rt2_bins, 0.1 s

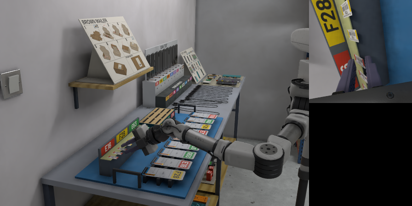R 937 -67 88, 80 -34 -49, -45 19 -87, 19. Camera 894 1137 632, -6 -96 -28, -100 6 -1

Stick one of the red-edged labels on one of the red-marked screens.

0 128 128 128 128 128 128 254
